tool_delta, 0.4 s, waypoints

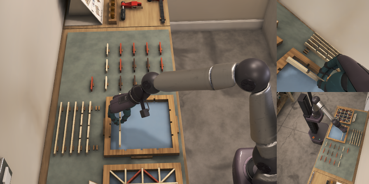R -91 1176 843, -4 100 2, -100 -4 -2, 1, tips 15 39 124, 24 55 125, 6 55 125, -10 41 57, -21 40 52. Base. Camera 1254, -1 77 64, 100 2 0

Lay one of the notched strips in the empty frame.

R498387499501498500499t502516494i498491496m500492496r499501498l500502499 B500500500
